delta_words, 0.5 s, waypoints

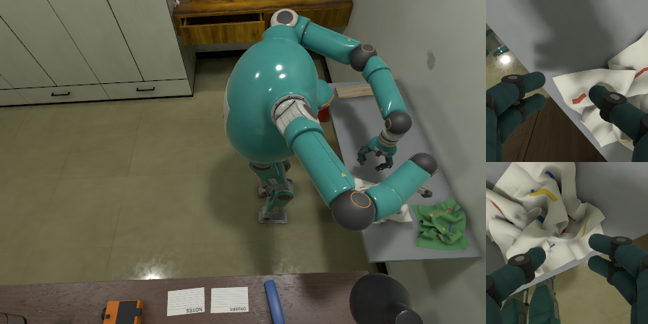R 466 909 395, -1 100 0, -41 0 -91, 40, tips 0 -29 146, 12 28 147, -12 28 147. L 446 911 547, -2 100 -1, 81 0 -59, 40, tips 0 29 145, 12 -28 146, -12 -28 146. Base. Camera 1840, -4 85 53, 100 5 0

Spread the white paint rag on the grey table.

R left 40 down 41 near 20 ccw 15 open 1t500500500i500500500m500500500 L left 16 down 39 near 26 cw 11 open 1t500499500i500500500m500500500
